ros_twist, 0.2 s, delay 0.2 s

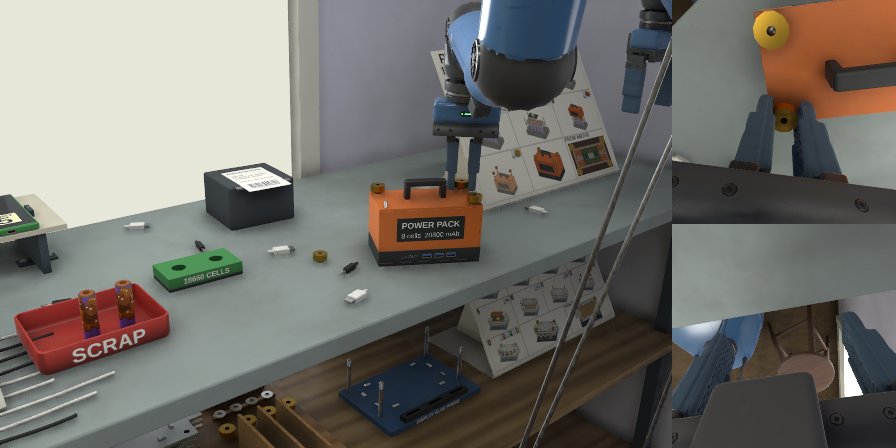R 351 -443 188, 0 0 -100, 0 -100 0, 94. L 414 -53 104, 0 1 -100, 73 68 1, 20. Base. Camera -272 706 417, 75 -56 -36, -60 -80 0

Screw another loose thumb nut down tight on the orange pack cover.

right_twist: {linear: {x: 0.000, y: 0.000, z: 0.000}, angular: {x: 0.00, y: 0.00, z: 0.00}}
right_gripper: {position: 0.094}
left_twist: {linear: {x: -0.001, y: -0.001, z: 0.000}, angular: {x: -0.04, y: 0.02, z: -2.23}}
left_gripper: {position: 0.012}
cmd_vel: {linear: {x: 0.000, y: 0.000}, angular: {z: 0.00}}
